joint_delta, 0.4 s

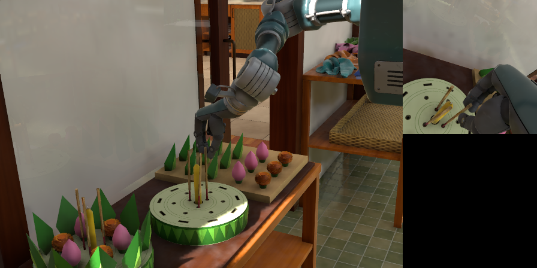R joints 83 21 -111 122 -147 96 -49, 457 22 183, 15 8 -99, 93 -35 11, 10, tips 15 31 124, 17 58 125, 5 52 124, -9 40 66, -21 39 59. Torso joints 821. Base. Camera -67 937 601, 47 -81 -34, -87 -49 -4

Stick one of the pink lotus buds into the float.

R544508544529561525480501t500501500i500501500m500499499r500500500l500500500 B500500500
